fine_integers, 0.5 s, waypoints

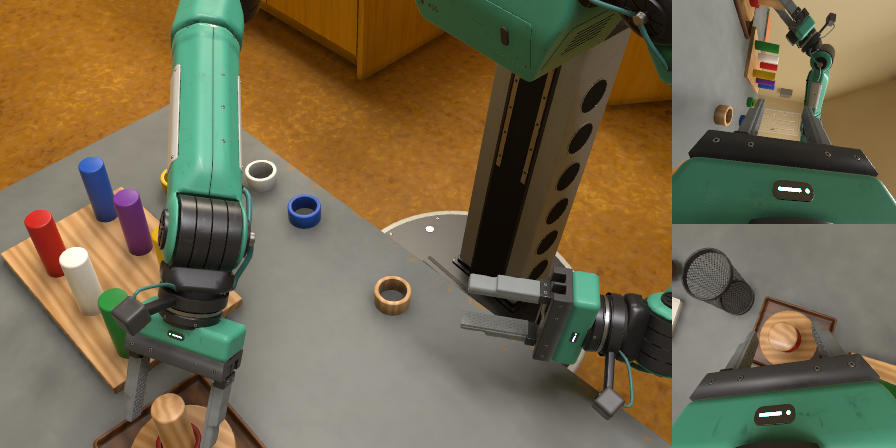R 776 217 95, 50 29 -82, 51 -86 1, 80. L 447 331 146, 64 -77 0, 0 0 100, 55. Camera 869 614 791, -43 -54 -73, -78 62 0
77590,21725,9475,-27522,-7614,-8746,7965,44669,33082,14571,15024,5434,5454,5531

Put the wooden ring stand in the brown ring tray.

76788,21212,13402,-27543,-7531,-8795,7965,44686,33119,14557,15149,5397,5408,5531
